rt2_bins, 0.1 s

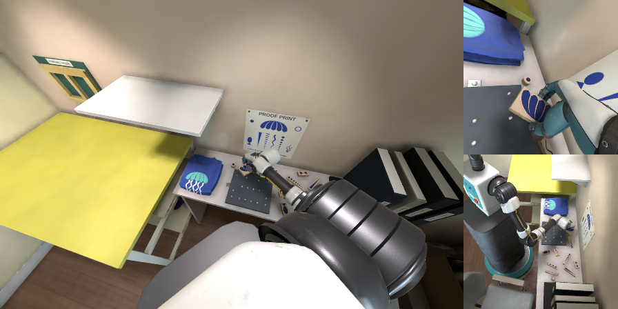R 406 -413 58, 0 -1 -100, 100 -2 0, 51, tips 15 13 124, 24 79 125, 7 79 125, -10 43 56, -22 41 51. Base. Head -34 52. Camera 56 -48 806, 51 -35 -79, -57 -82 0

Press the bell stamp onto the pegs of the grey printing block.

0 126 129 128 128 128 142 157 128 128 128 128 128 128 128 128 128 128 128 128 128 128 128 128 128 128 128 128
